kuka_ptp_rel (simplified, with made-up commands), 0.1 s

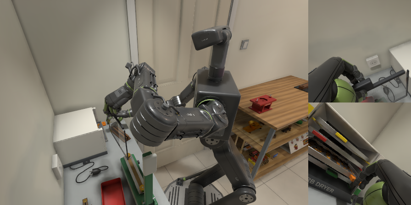R joints 28 22 -37 74 33 -4 -1, 650 -104 79, 65 30 -70, 62 31 72, 18, tips 15 30 124, 24 63 125, 6 63 125, -10 40 66, -21 39 60. L joints 131 51 -103 128 78 -97 120, 439 210 408, 26 -14 -96, -71 -70 -9, 7, tips 15 -37 124, 23 -59 125, 5 -58 125, -10 -43 56, -22 -42 51. Torso joints 451. Base. Camera 135 766 814, 19 -84 -51, -98 -21 -1

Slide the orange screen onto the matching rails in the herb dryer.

R: PTP_REL {A1 0.91, A2 -1.59, A3 -0.11, A4 -2.73, A5 -0.42, A6 2.32, A7 -0.33}
R: GRIP(18.4)
L: GRIP(0.0)
